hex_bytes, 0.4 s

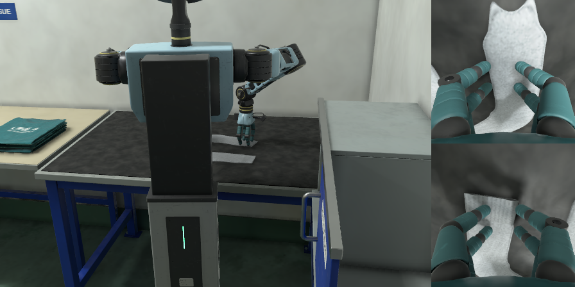R 118 733 1840, 0 100 0, -36 0 -93, 34, tips 19 -25 131, 19 25 131, -19 25 131, -19 -25 131. L -132 733 1862, 0 100 0, -37 0 93, 33, tips 19 24 131, 19 -25 131, -19 -25 131, -19 25 131. Base. Camera 1562, -1 38 93, 100 2 0

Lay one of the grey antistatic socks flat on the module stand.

7FE7FA8377F07F780AB378008008008008008008008008008008008007FC80282F80080D7E5B36800800800800800800800800800800800800800800800
